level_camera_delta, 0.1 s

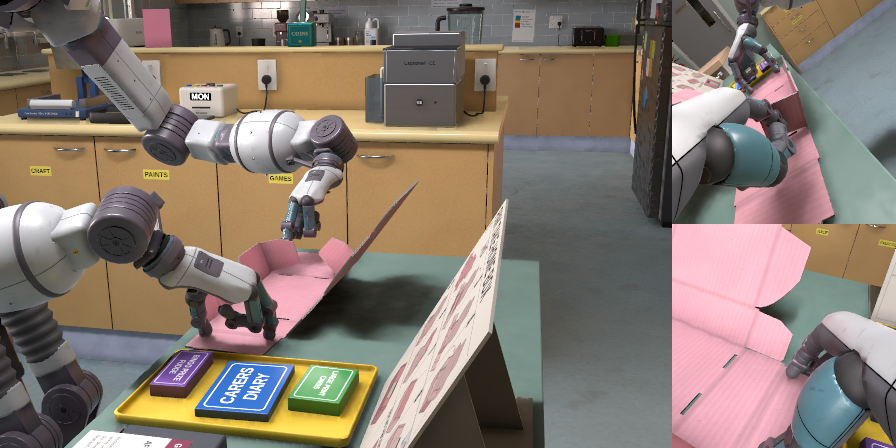R -161 467 1127, 7 91 42, 99 0 -16, 54, tips 22 7 153, 21 108 154, 8 54 93. L -66 458 1517, -2 98 -22, 27 22 94, 0, tips 44 -96 117, 40 -135 150, 8 -50 81. Base. Camera 1269, 0 26 97, 100 2 0

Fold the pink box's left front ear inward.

R501516501500501498485t495512500i499498501m500500500 L495495473514506507500t500500500i499499500m500500500 B500500500
